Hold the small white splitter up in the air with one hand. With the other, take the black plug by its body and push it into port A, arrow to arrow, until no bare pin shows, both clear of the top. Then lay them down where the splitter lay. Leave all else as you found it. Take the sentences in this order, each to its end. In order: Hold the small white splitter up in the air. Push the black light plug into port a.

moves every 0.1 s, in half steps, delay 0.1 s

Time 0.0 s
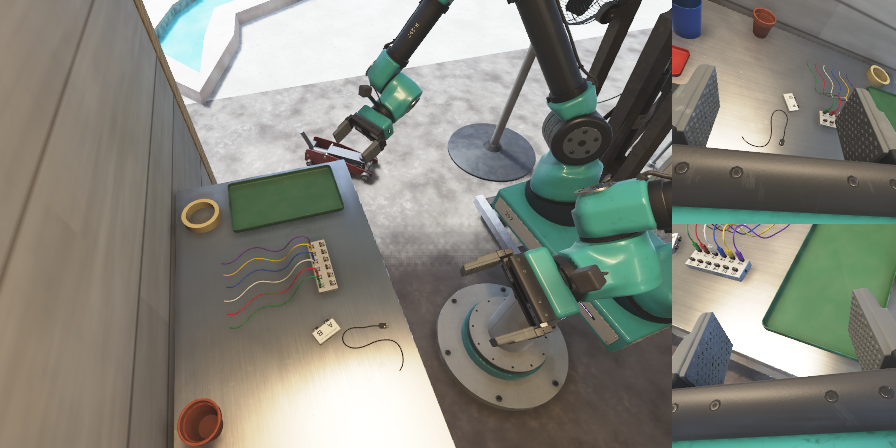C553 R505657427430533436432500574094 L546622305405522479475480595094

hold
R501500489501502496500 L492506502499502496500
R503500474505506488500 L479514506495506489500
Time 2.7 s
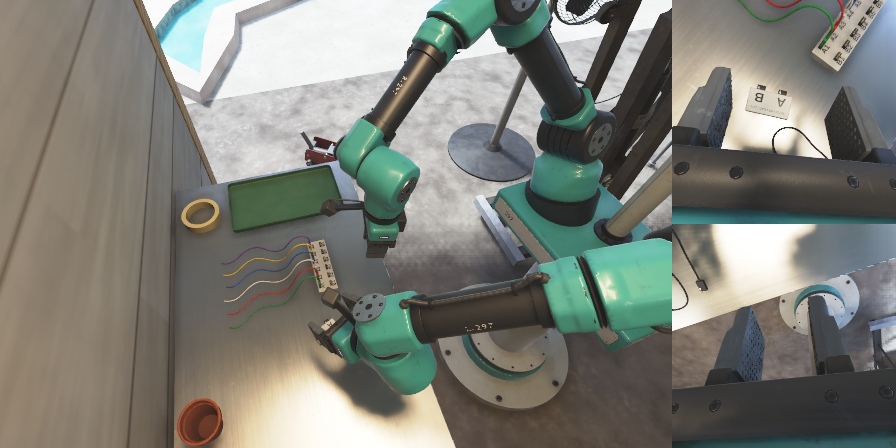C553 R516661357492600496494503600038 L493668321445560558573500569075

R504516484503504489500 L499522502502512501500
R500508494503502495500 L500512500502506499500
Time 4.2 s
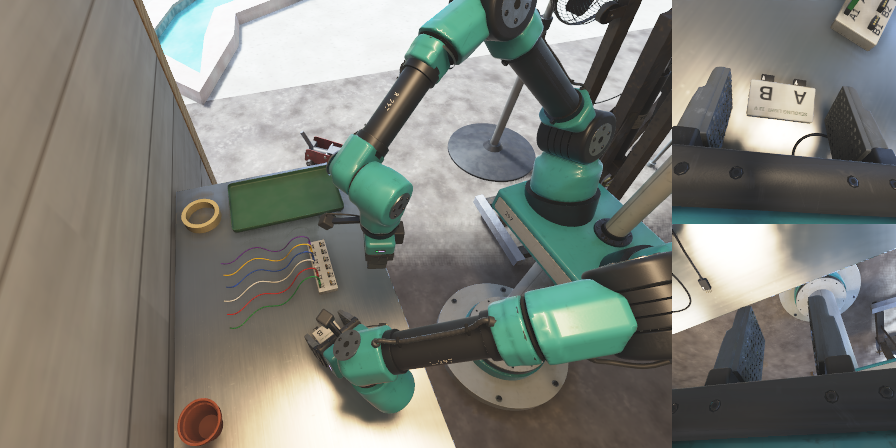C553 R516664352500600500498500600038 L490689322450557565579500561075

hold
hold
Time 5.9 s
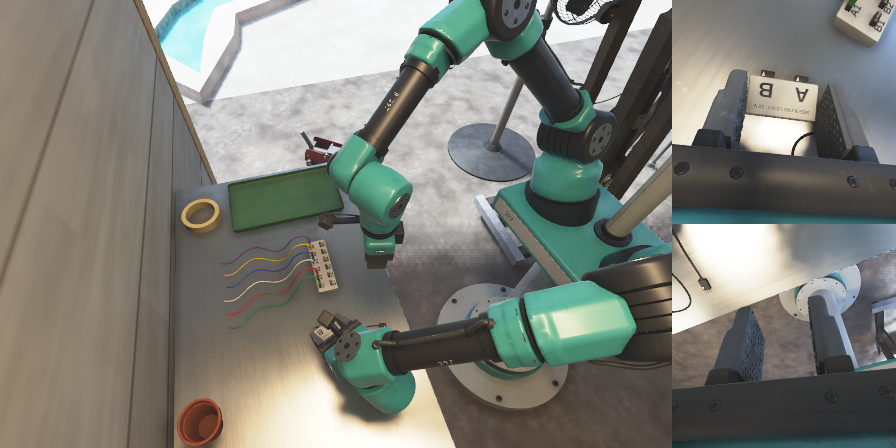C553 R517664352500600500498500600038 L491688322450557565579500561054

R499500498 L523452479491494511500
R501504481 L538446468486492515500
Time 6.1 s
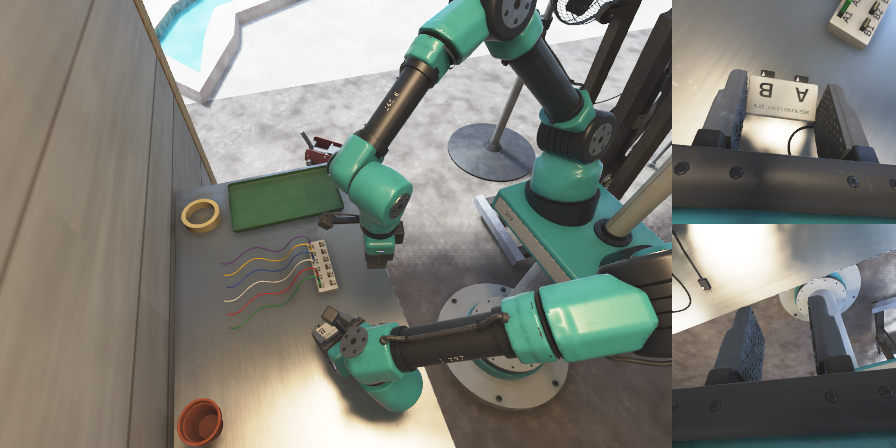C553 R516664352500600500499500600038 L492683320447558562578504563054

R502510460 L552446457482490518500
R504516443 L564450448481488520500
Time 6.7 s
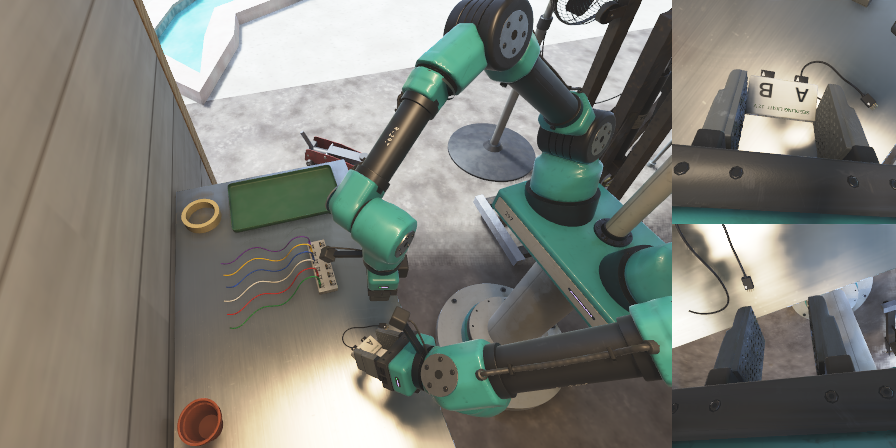C553 R517670335500600500499500600038 L512667304428555542565534568054

R503556449 L557476454484492515500
R500554466 L545482463487494512500
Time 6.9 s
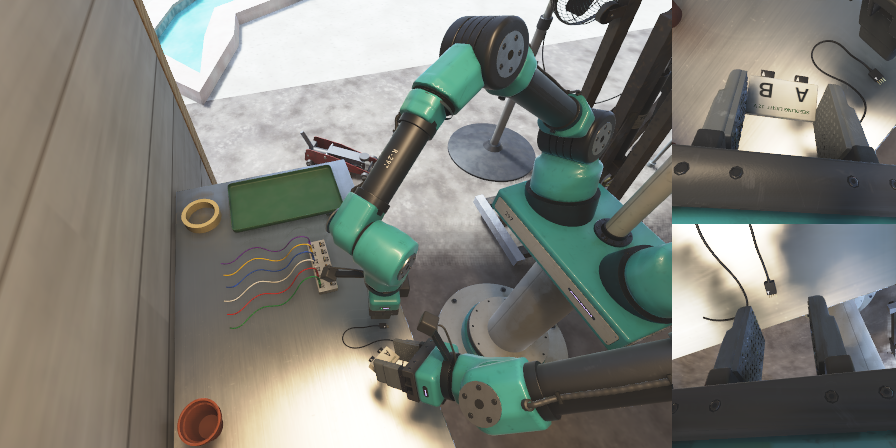C553 R518676328500600500499500600038 L519664298423553536561542567054

R502550479 L535486471490494509500
R502540491498502501500 L520492484
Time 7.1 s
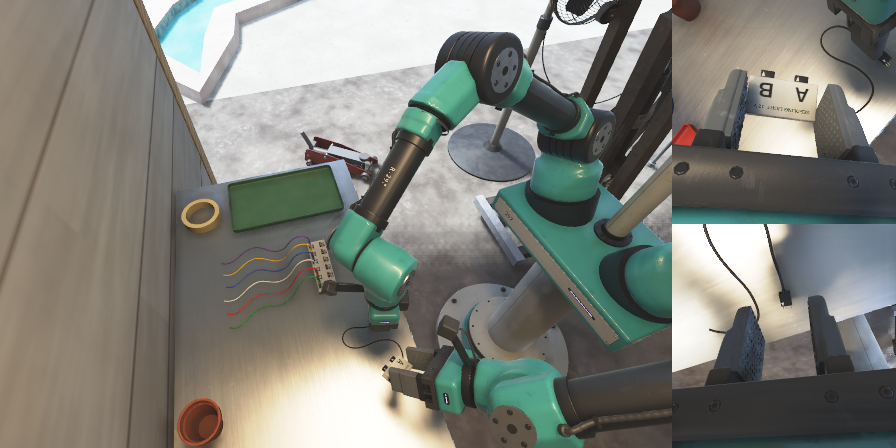C553 R518681325500600500499500600038 L524662294420551532557548567054

R501532496 L507498494499500502500
R498518499
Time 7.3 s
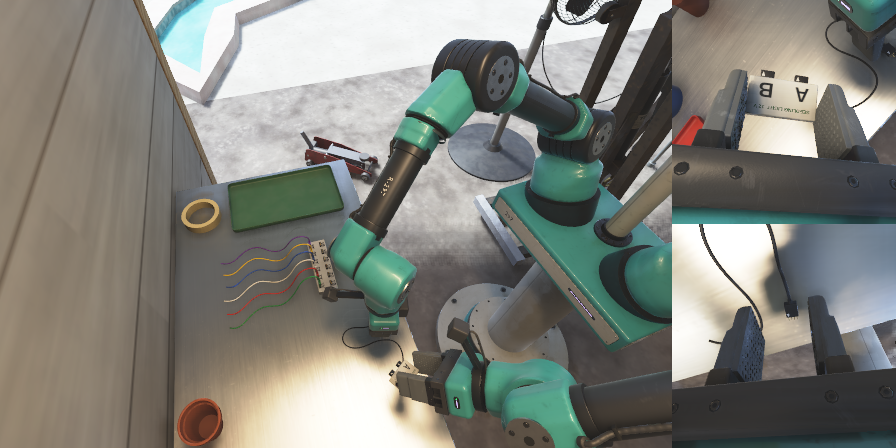C553 R518686324500600500500500600038 L526661293419550530556550567054

L500500500
R500500500
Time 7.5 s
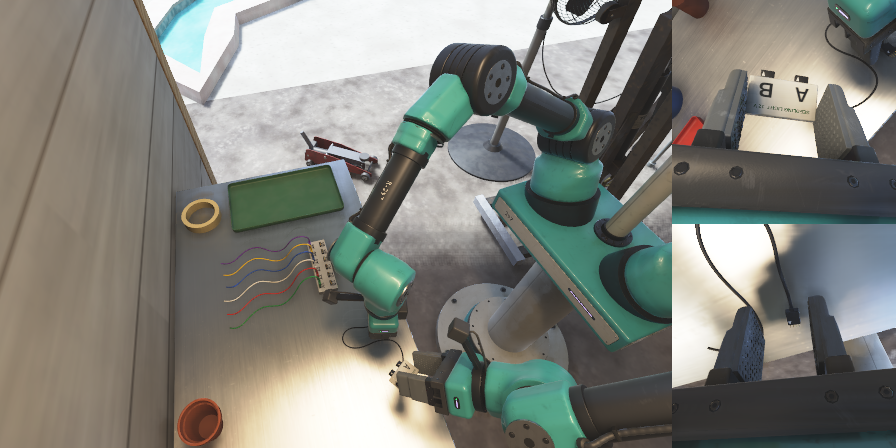C553 R518687324500600500500500600038 L526662293419550531556550566054

hold
hold
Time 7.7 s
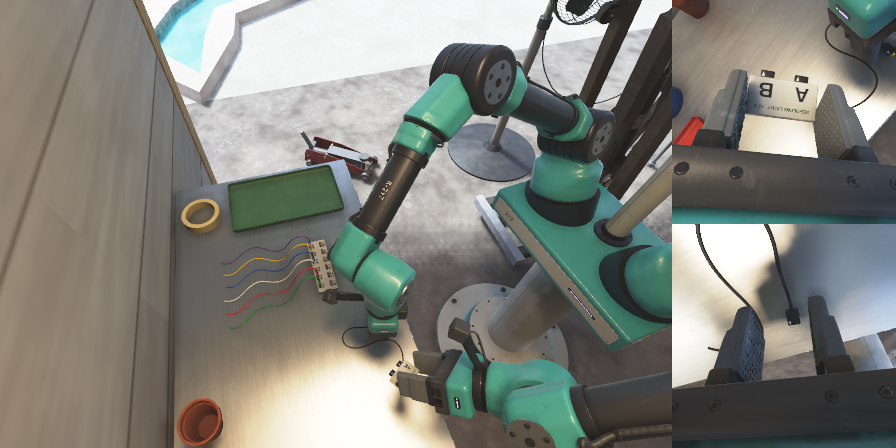C553 R518687324500600500500500600038 L526661293419550531556550566054

hold
R497508505
R496518507
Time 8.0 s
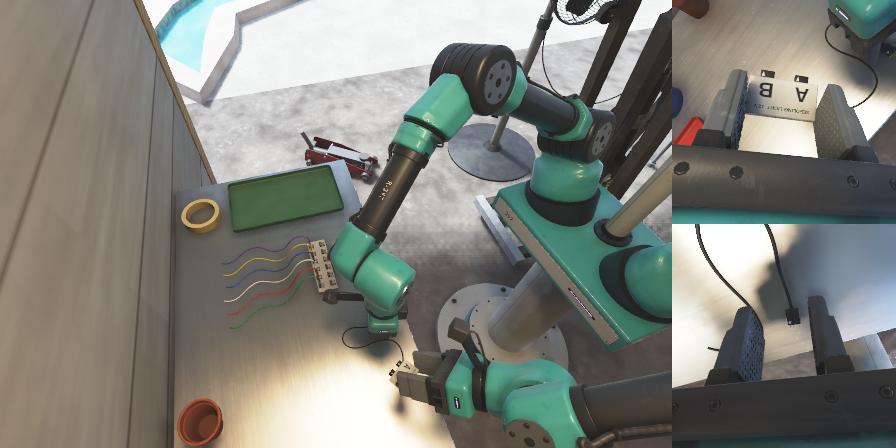C553 R518687324500600500500500600038 L526661293419550531556550566054

R498522507500498500500
R499520504
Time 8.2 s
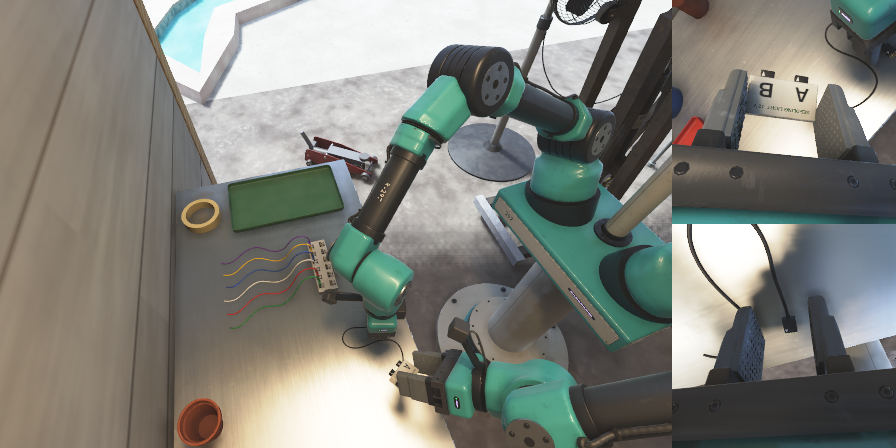C553 R517690325500600500500500600038 L526661293419550531556550566054

R499514502
R499512502
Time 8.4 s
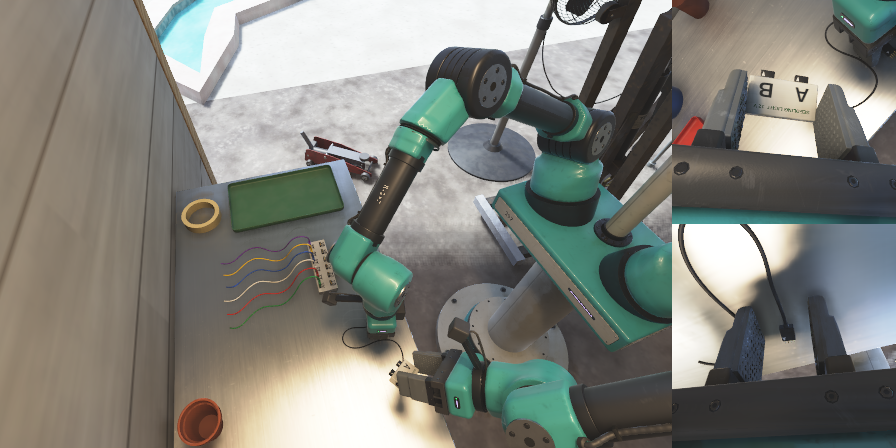C553 R517692325500600500499500600038 L526661293419550531556550566054

R501510502502500501463
R500508500502500501500
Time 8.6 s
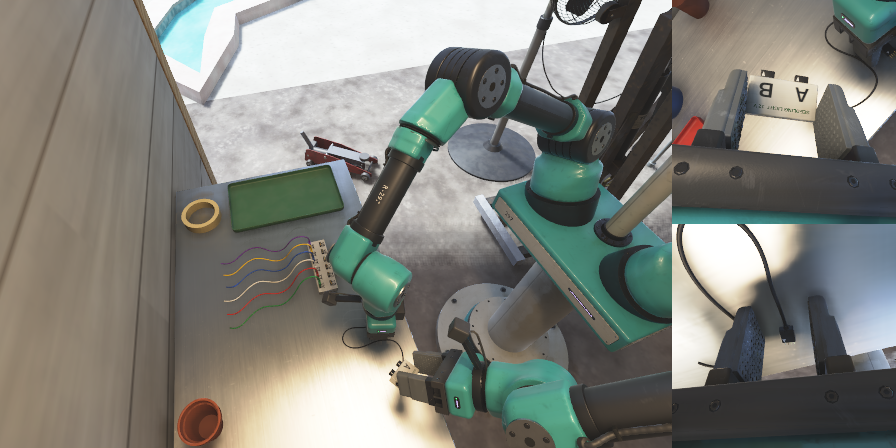C553 R517692325500600499499501600038 L526661293419550531556550566054

hold
R499508498
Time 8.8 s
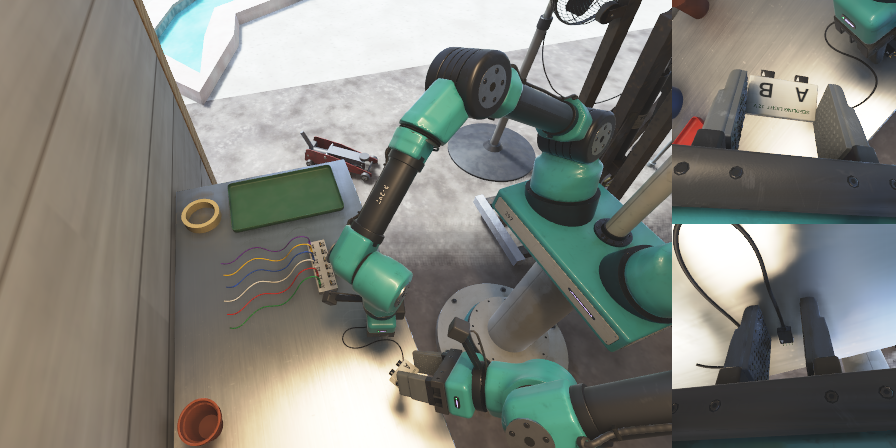C553 R517692326500600500499500600027 L526661293419550531556550566054

hold
hold
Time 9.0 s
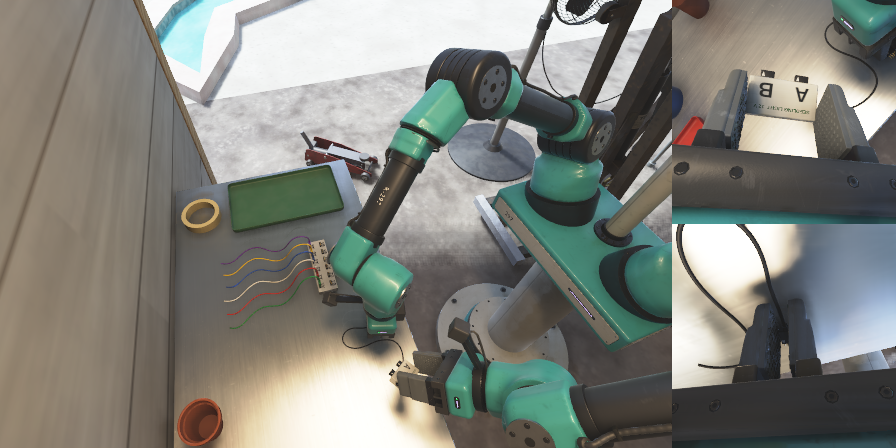C553 R517692325499600500499500600011 L526661293419550531556550566054

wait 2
R498492501498500501500
R498476499497502503500
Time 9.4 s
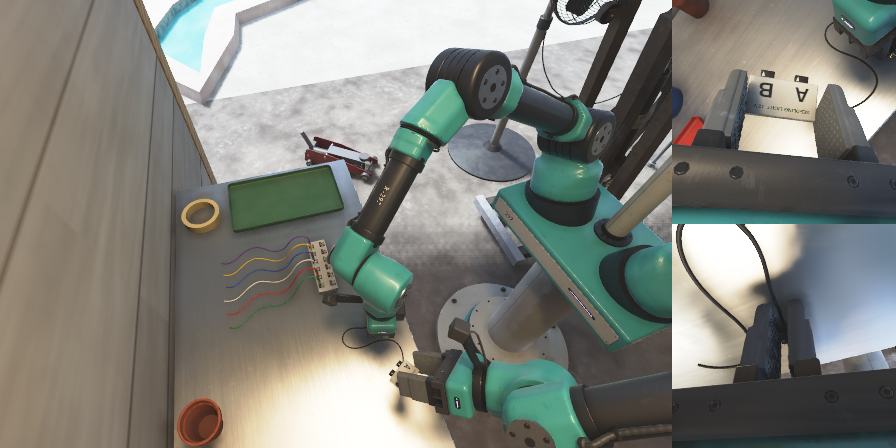C553 R517692325499600500499500600010 L526661293419550531556550566054

R496466495493508506500
R493468492492514507500
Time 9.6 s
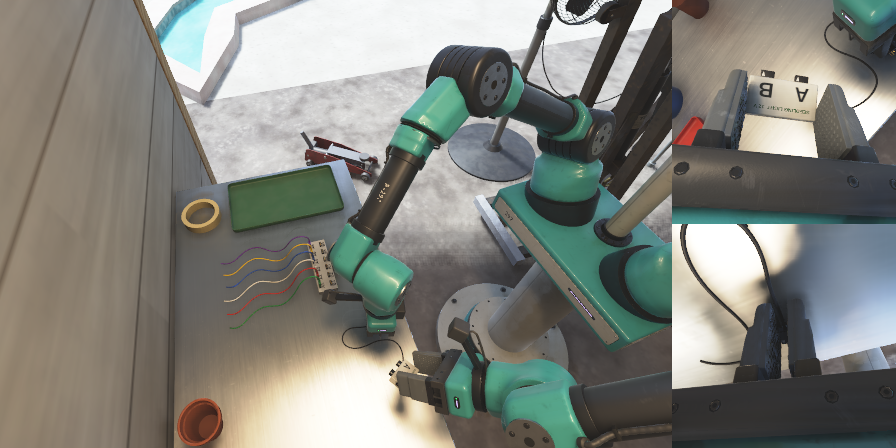C553 R517691325499600499499501600010 L526661293419550531556550566054

R491466490488520510500
R490464486486524510500
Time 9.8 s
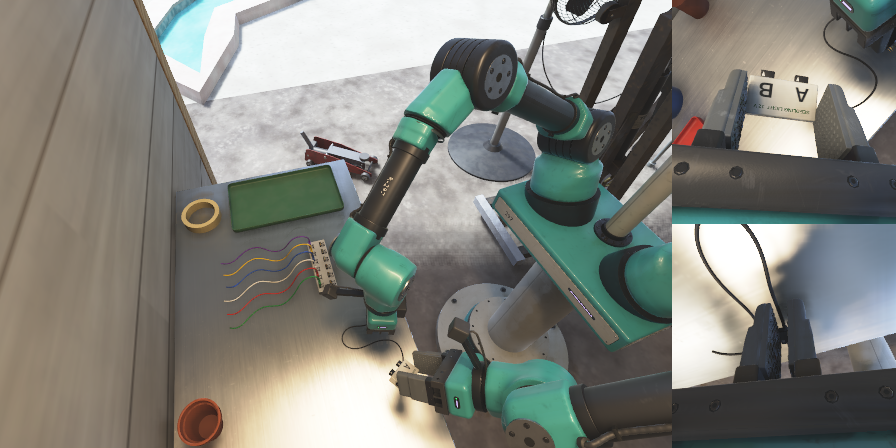C553 R516686324496600496505504600010 L526661293419550531556550566054

R487460483483528511500
R485462479480530510500
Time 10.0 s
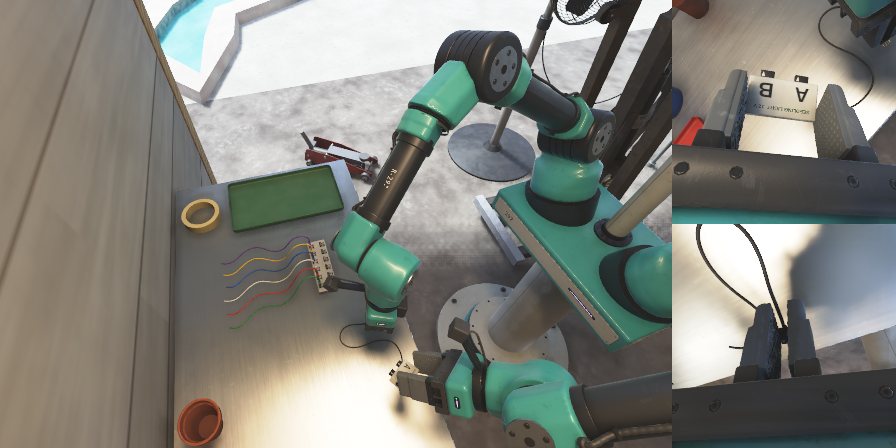C553 R515682323491599491513510599010 L526661293419550531556550566054

R486460475480530510500
R487462470478528509500
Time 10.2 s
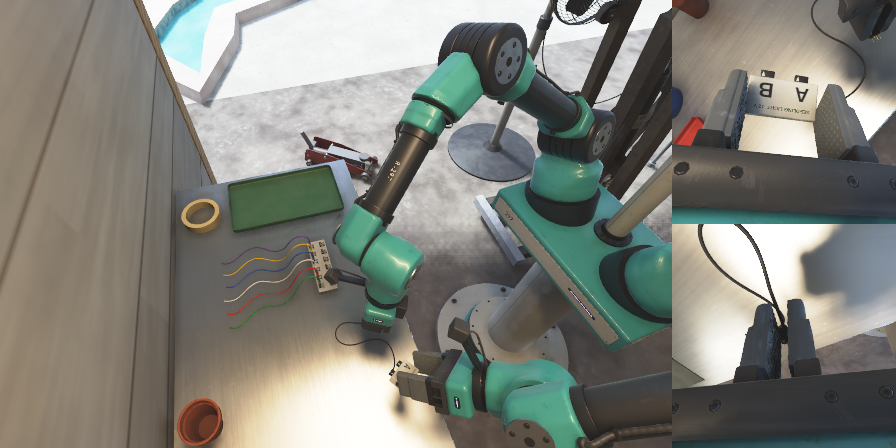C553 R514678321486598485524518595010 L526661293419550531556550566054

R488464466478528509500
R490466466477528507500
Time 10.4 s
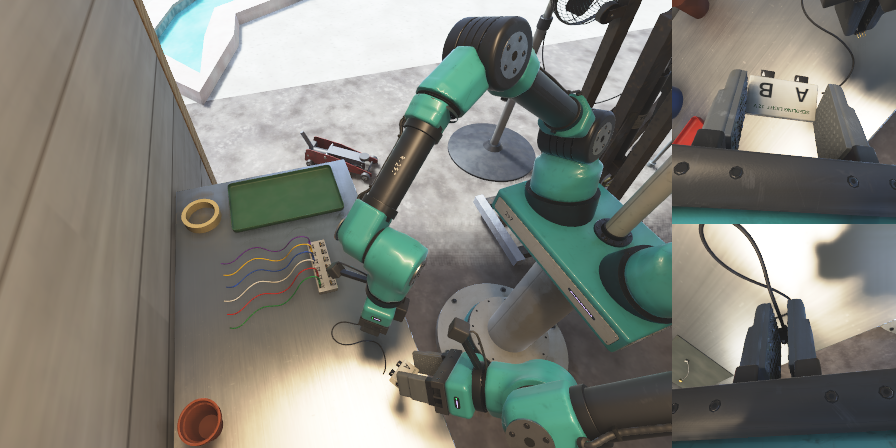C553 R512674317481596479533526591010 L526661293419550531556550566054

R497472461476526505500
R503478461478522502500
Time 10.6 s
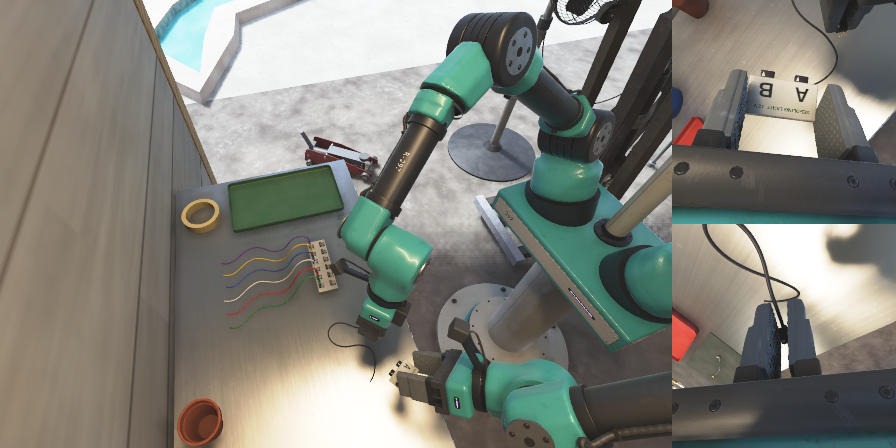C553 R511670313476593473542535584010 L526661293419550531556550566054

R510484464482518501500
R512488471484516501500
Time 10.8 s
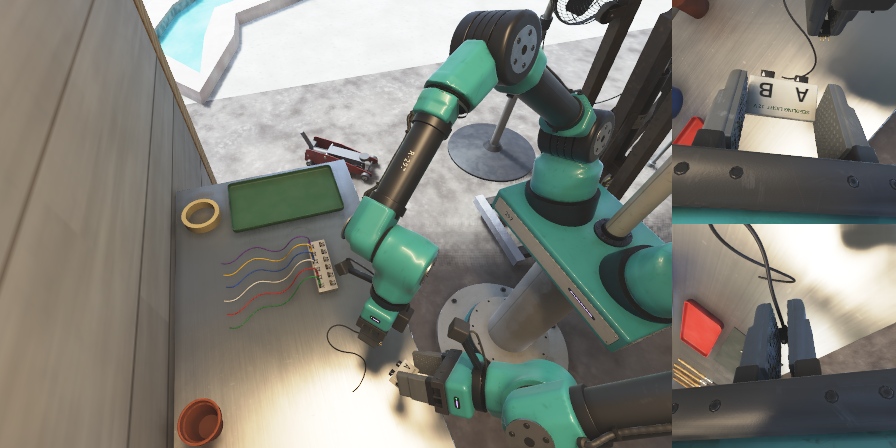C553 R512668309473591468548542577010 L526661293419550531556550566054

R513494480487512500500
R512498486491508498500
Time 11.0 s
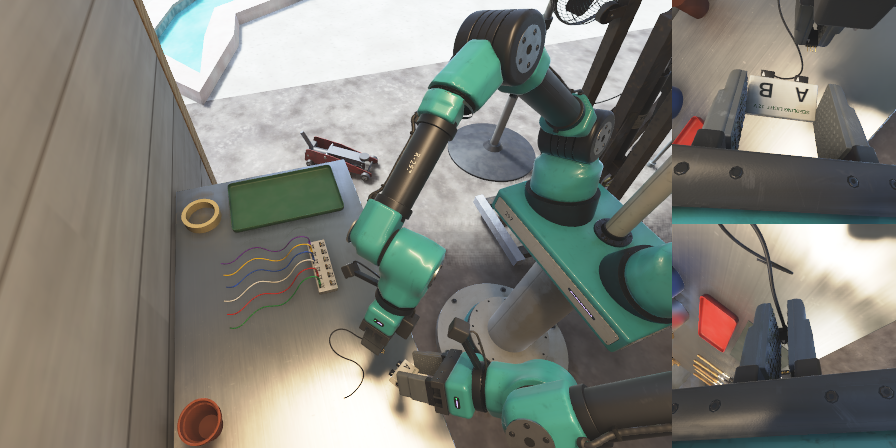C553 R513666306470588464553547571010 L526661293419550531556550566054

R508500491495504497500
R503500497498502499500
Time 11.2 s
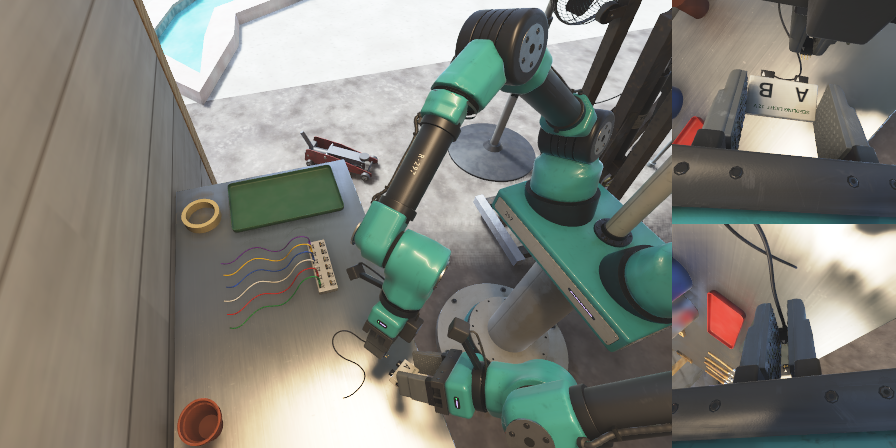C553 R514666304469587462555549568010 L526661293419550531556550566054

hold
R500500500
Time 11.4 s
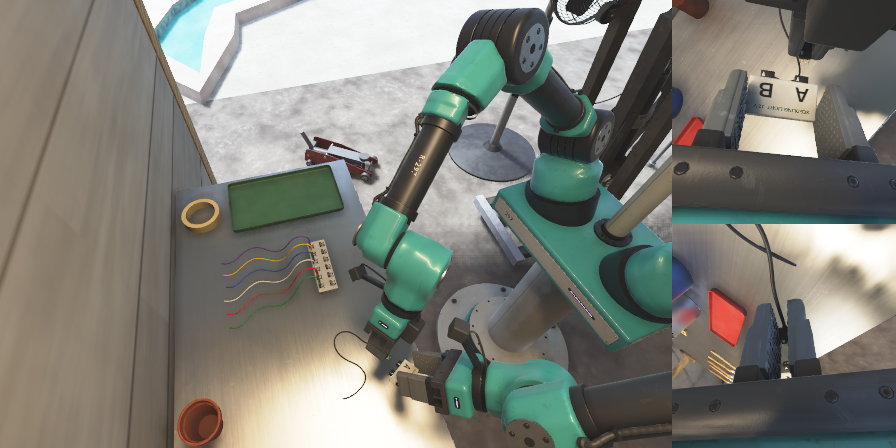C553 R515666304470587461556549566010 L526661293419550531556550566054

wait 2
R503496497
R507492496502500499500
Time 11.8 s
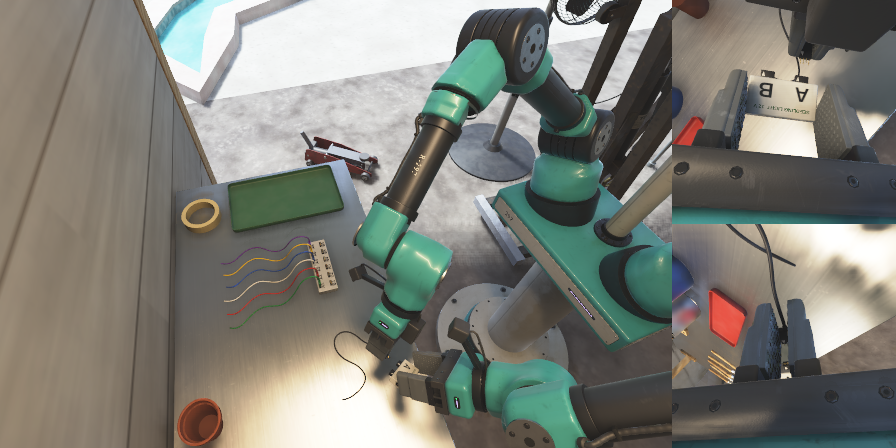C553 R515666304470587461556549567010 L526661293419550531556550566054

R507488496
R507490496
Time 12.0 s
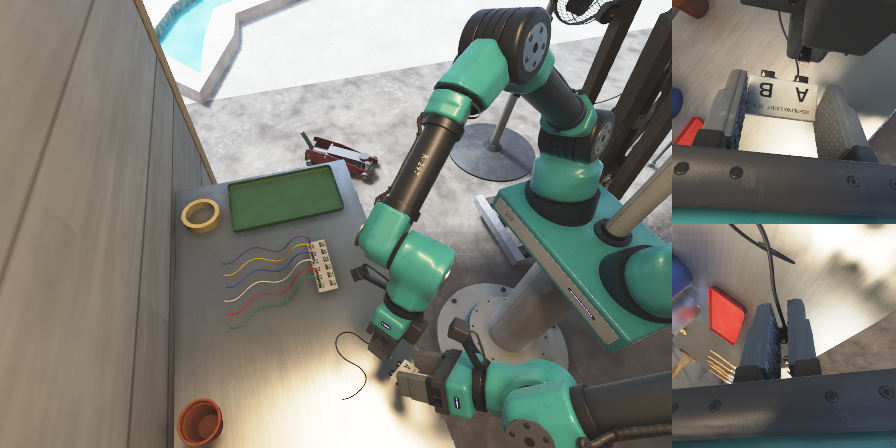C553 R516665303470587462556549567010 L526661293419550531556550566054

R507494494
R507498494
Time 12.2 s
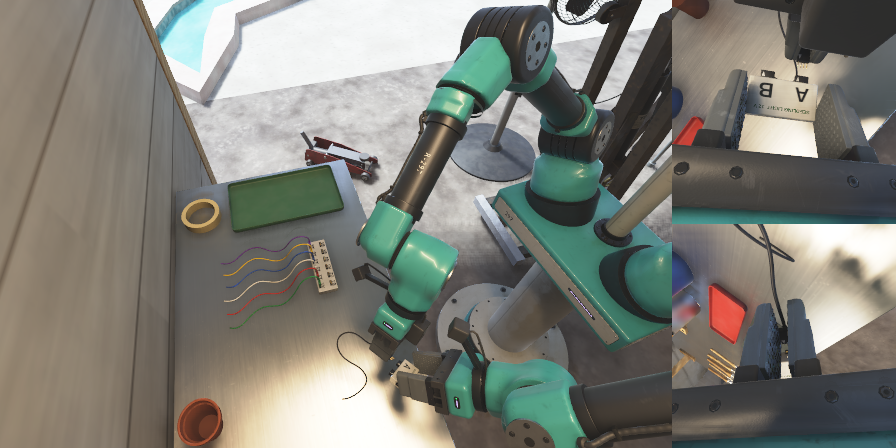C553 R516664303470587462556549567010 L526661293419550531556550566054

R507500494
R507500496
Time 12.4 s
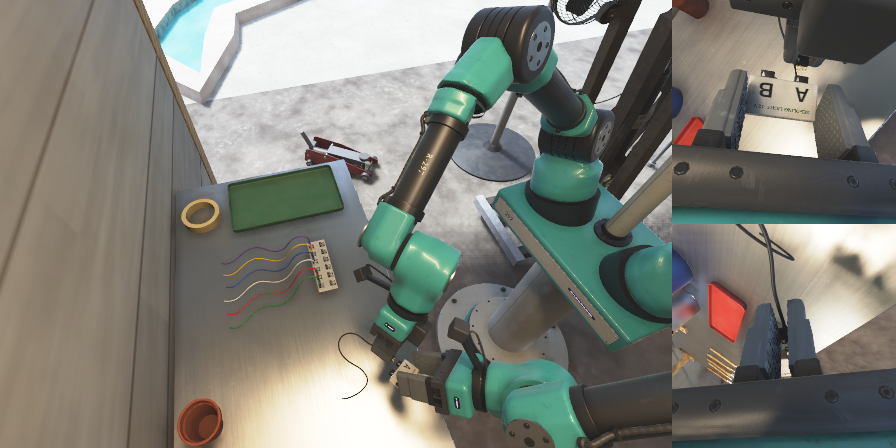C553 R517664302470587462556549567010 L526661293419550531556550566054

R505500496
R505500494
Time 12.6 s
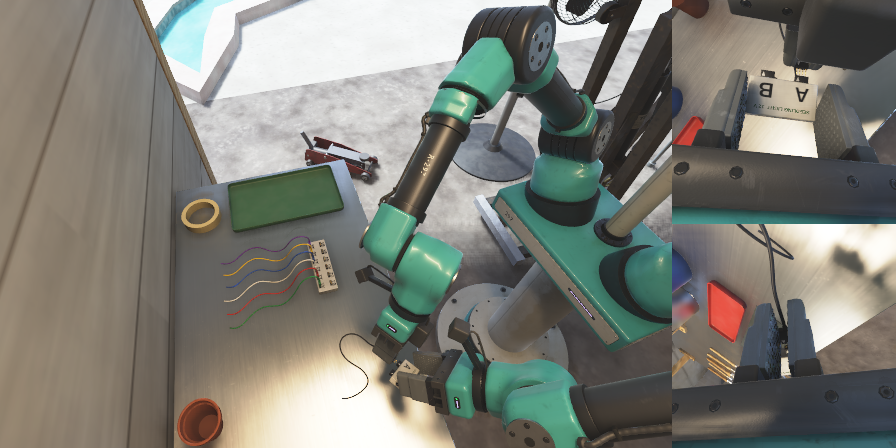C553 R517664302470587462556549567010 L526661293419550531556550566054

R508500491
R512500490499500498500
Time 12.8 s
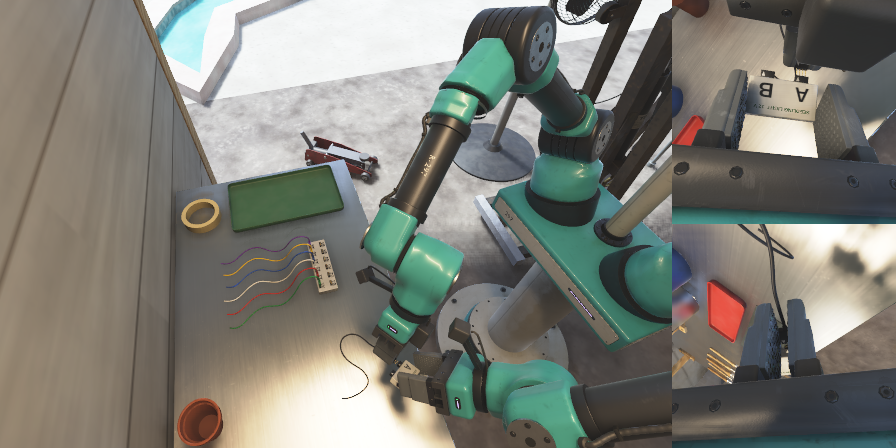C553 R518664301470587462556549567010 L526661293419550530556550566054

R514500490
R515502487497498497500
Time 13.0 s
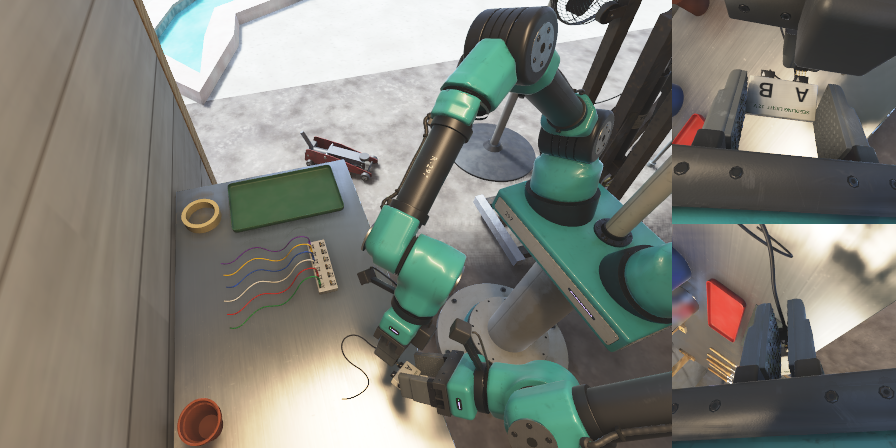C553 R518664301470587462557548567010 L526661292419551530556550566054

R518502484496496495500
R518500484
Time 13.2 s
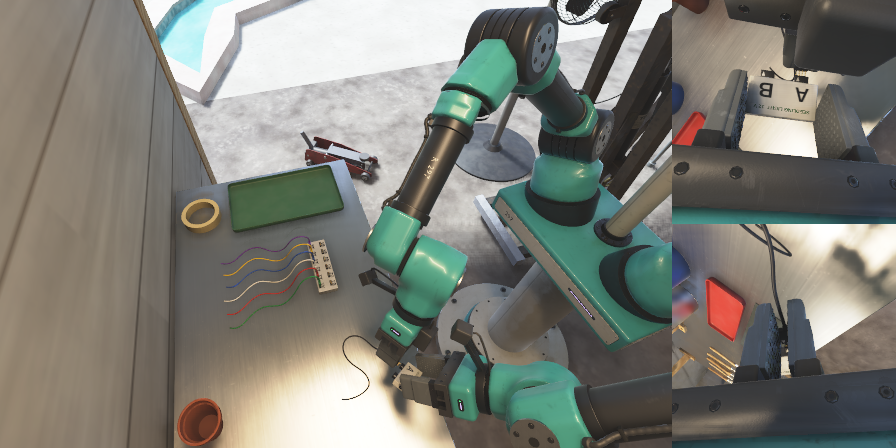C553 R519664300470587462557549566010 L527661292419551530556550566054

R518500484
R513500488
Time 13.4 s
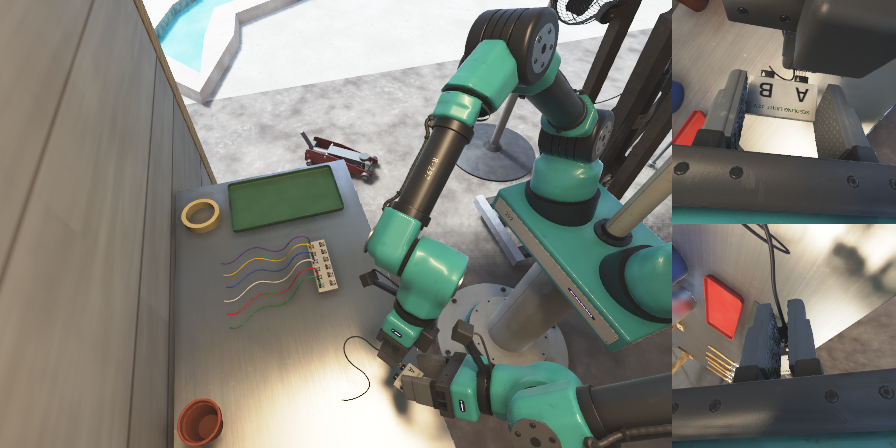C553 R519664300471588462557548567010 L527661292419551529556550566054

R508500493
R502500499498498499500
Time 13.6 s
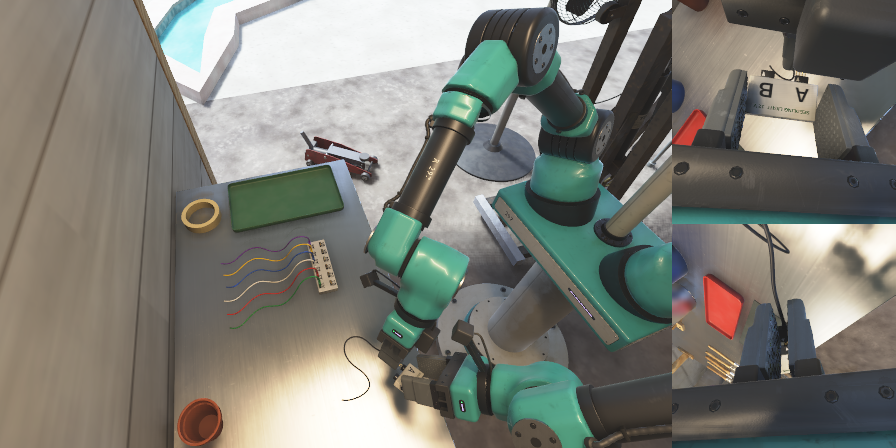C553 R520664300471588462557548567010 L527661292419551529556550566054

R499500502500500500500
R495500506501500502500
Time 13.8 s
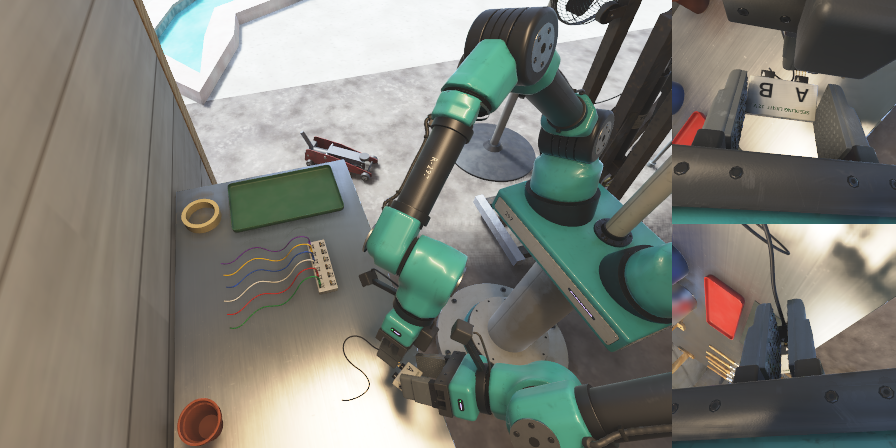C553 R519664300471587461557548567010 L527661292419551530556550566054

R497500503
R498500501500500500500
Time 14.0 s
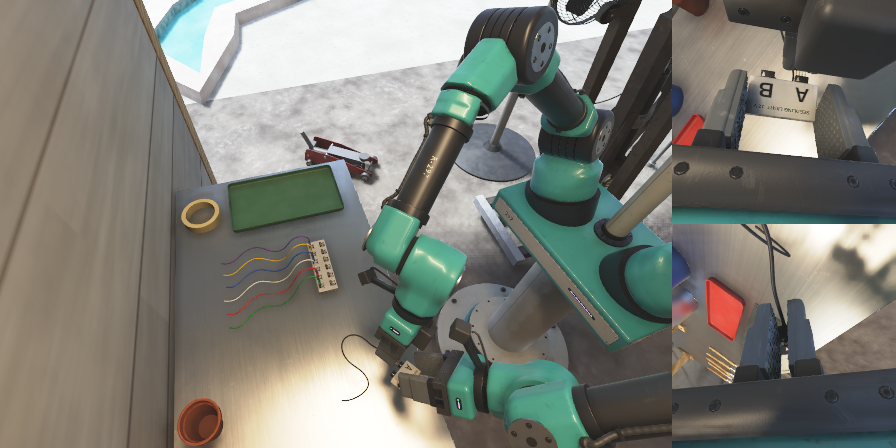C553 R518664301470587462556549567010 L526661293419550530556550566054

R501500498
R503500497
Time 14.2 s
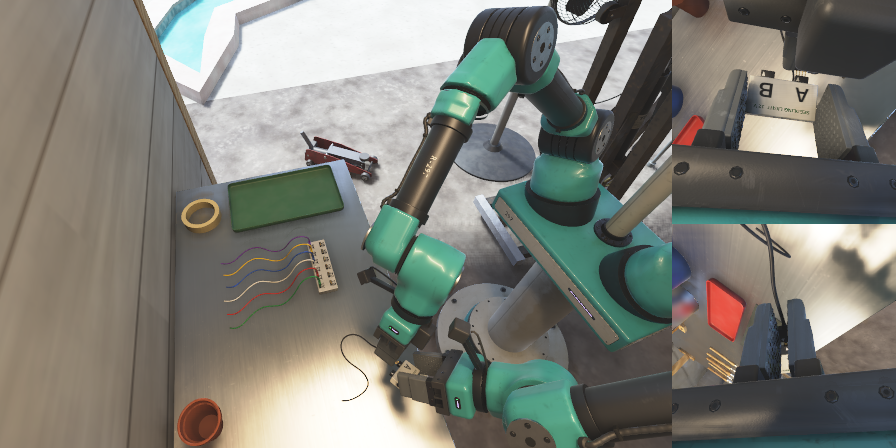C553 R518664301470587462556549567010 L526661293419550530556550566054

hold
hold
R499500502
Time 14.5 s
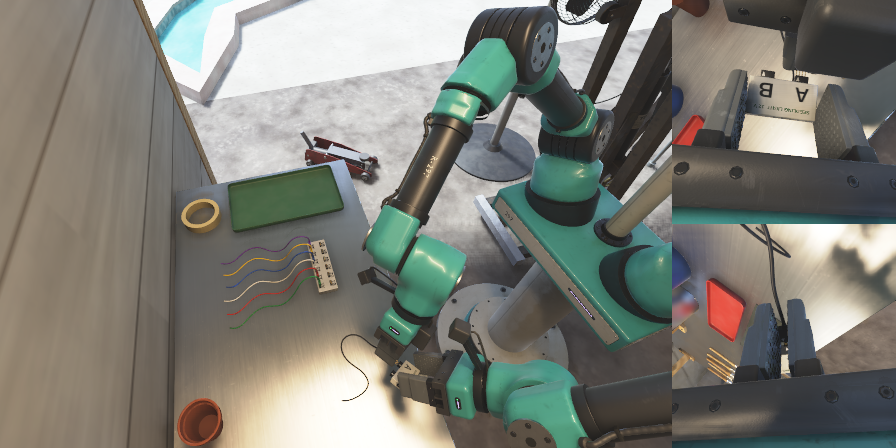C553 R518664301469587462556549567010 L526661293419550530556550566054

R495502506
R495502506
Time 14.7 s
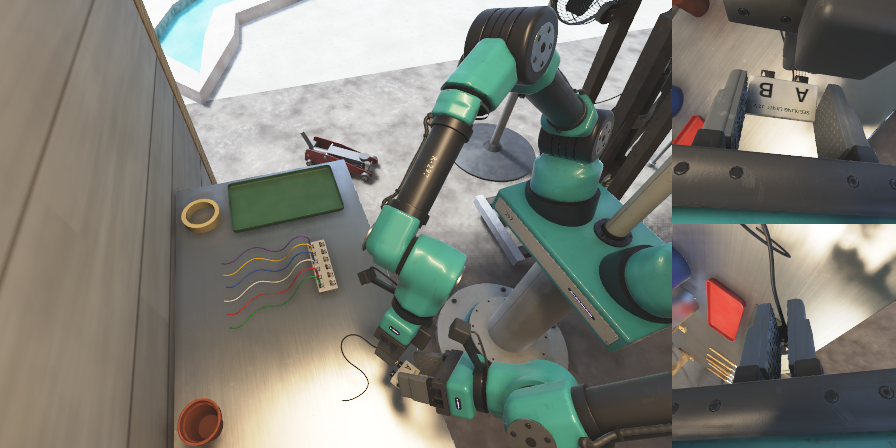C553 R518664301470587462556549567010 L526661293419550530556550566054

hold
R498500501
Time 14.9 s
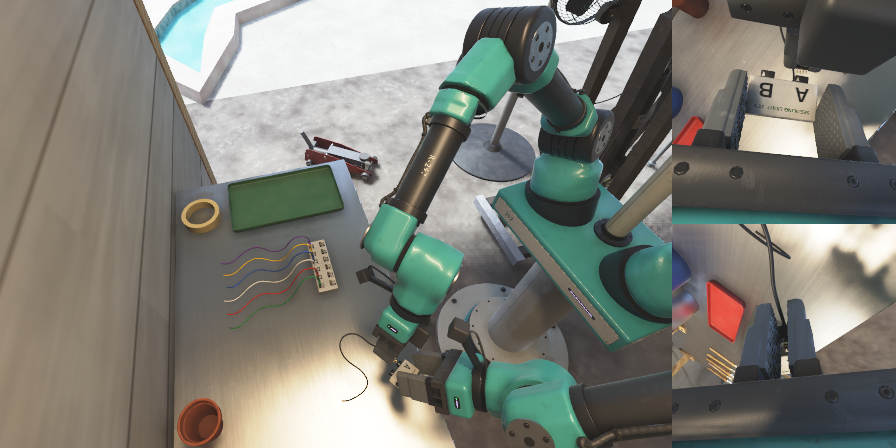C553 R518664302470587462556549567010 L526661293419550531556550566054

hold
hold
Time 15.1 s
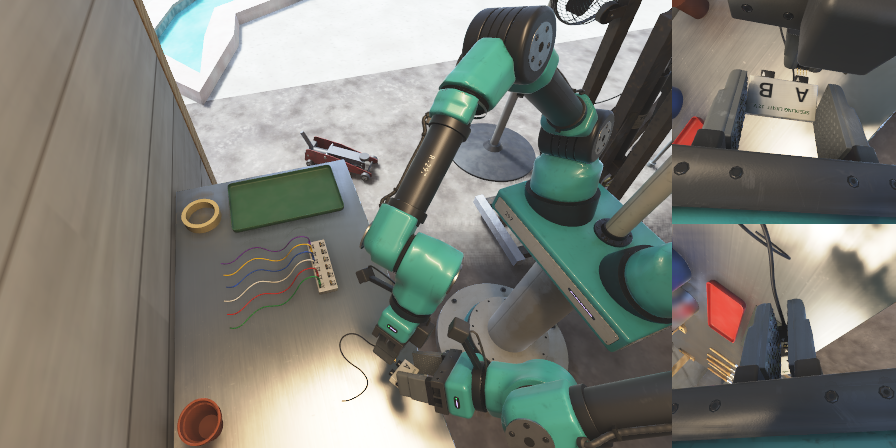C553 R518664302470587462556549567010 L526661293419550531556550566054

hold
R502498499
hold
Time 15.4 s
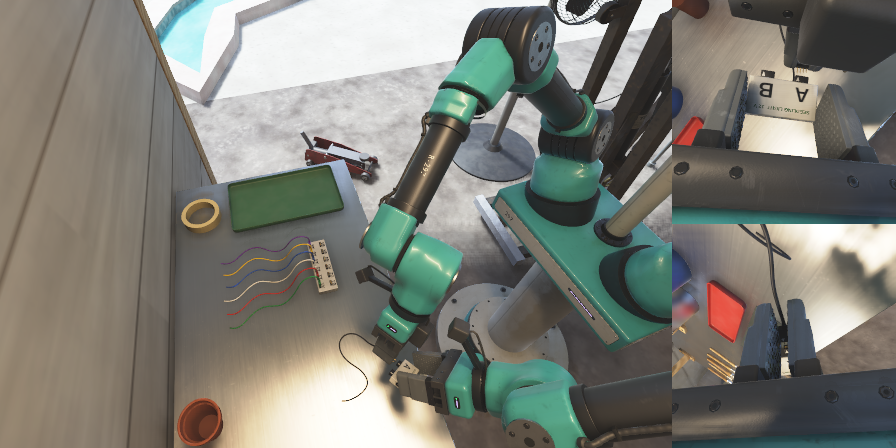C553 R518664302470587462556549567010 L526661293419550531556550566054

R504498499
R505500496
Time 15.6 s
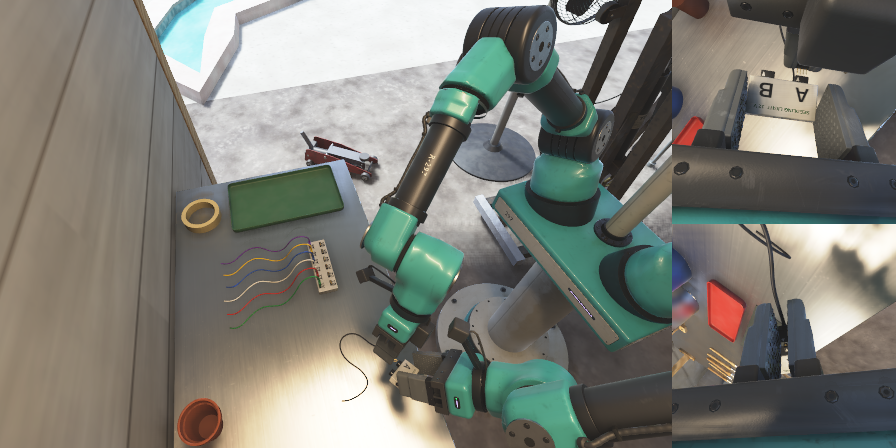C553 R518664302470587462556549567010 L526661293419550531556550566054

R508500493499500498500
R510500491
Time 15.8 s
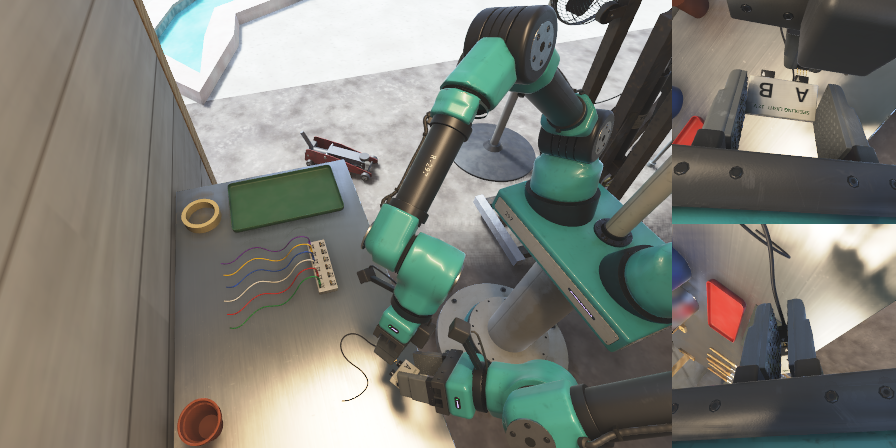C553 R518664301470587462556549567010 L526661293419550530556550566054

R513500488
R515500487497498497500
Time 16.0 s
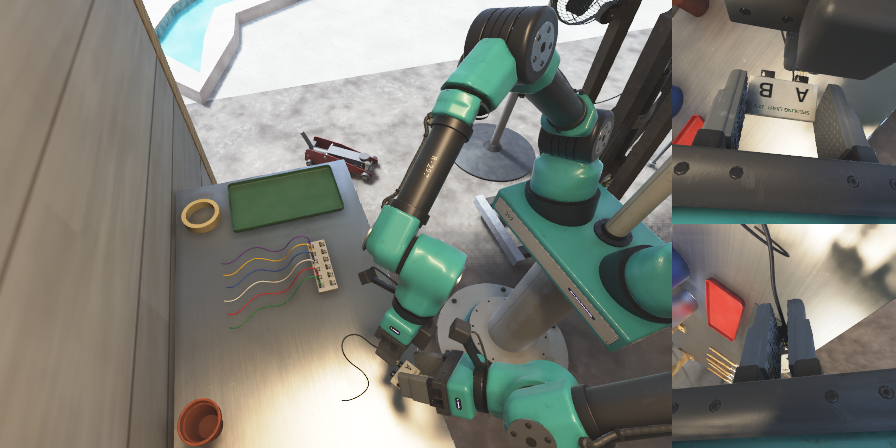C553 R519664301470588462557548567010 L526661293419550530556550566054

R516500485
R516500485497498497500
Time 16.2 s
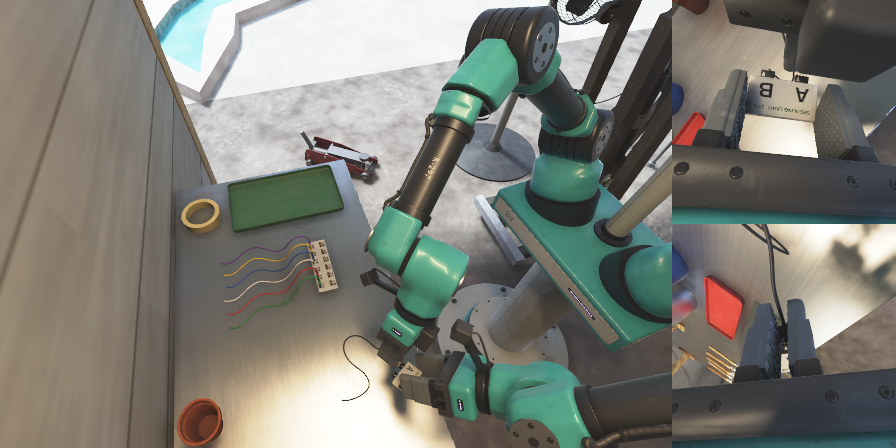C553 R520664300470587462557548566010 L527661292419551530556550566054

R515500487497498497500
hold
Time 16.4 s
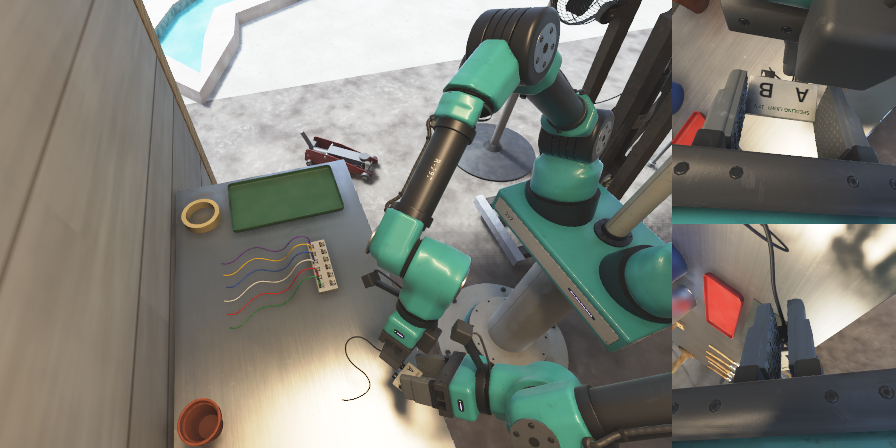C553 R520664299471587461557549566010 L527661292419551530556550566054

R505500496
R500500500500500500500
